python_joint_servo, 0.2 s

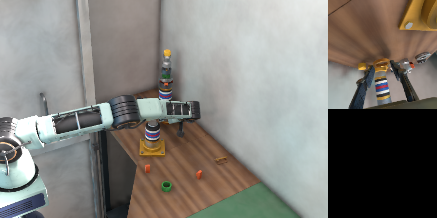R joints 22 76 42 56 12 53 -98, 720 161 44, 13 75 -64, -98 17 0, 55. Torso joints 331. Base. Camera -78 -1026 1092, 45 69 -57, 85 -52 4
arm.servo_j([0.390, 1.329, 0.725, 0.973, 0.215, 0.930, -1.708])
arm.gripper.move(0.055)
torso.move(0.331)
base.move(0.000, 0.000, 0.000)

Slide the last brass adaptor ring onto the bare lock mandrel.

arm.servo_j([0.448, 1.266, 0.732, 1.005, 0.218, 0.987, -1.702])
arm.gripper.move(0.045)
